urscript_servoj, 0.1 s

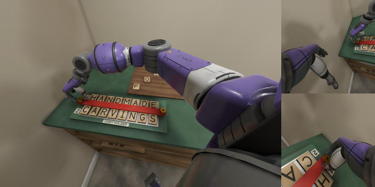R joints 111 26 -94 73 97 -46 -16, 610 -10 59, 0 0 -100, 50 87 0, 29, tips 15 25 125, 23 69 125, 6 69 125, -10 40 66. L joints 89 56 -30 132 66 -109 54, 445 221 247, 0 0 -100, -100 0 0, 96, tips 15 12 123, 21 -106 124, 4 -106 125, -13 -107 122. Torso joints 417. Base. Head -40 47. Camera 152 -51 447, 52 -44 -73, -64 -76 0
servoj([1.9372, 0.4470, -1.6384, 1.2792, 1.6876, -0.8036, -0.2869]) # right
rq_move(178) # right
set_thumb([0.015, 0.025, 0.125]) # right
set_index([0.023, 0.069, 0.125]) # right
set_middle([0.006, 0.069, 0.125]) # right
set_ring([-0.010, 0.040, 0.066]) # right
servoj([1.5612, 0.9802, -0.5254, 2.3021, 1.1572, -1.9081, 0.9404]) # left
rq_move(0) # left
set_thumb([0.015, 0.012, 0.123]) # left
set_index([0.021, -0.106, 0.124]) # left
set_middle([0.004, -0.106, 0.125]) # left
set_ring([-0.013, -0.107, 0.122]) # left
set_torso([0.417])
set_base([0.000, 0.000, 0.0000])
set_head([-0.7005, 0.8218])

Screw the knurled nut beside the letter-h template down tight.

servoj([1.8789, 0.3699, -1.5149, 1.0710, 1.8827, -0.9973, -0.7854]) # right
set_index([0.024, 0.070, 0.125]) # right
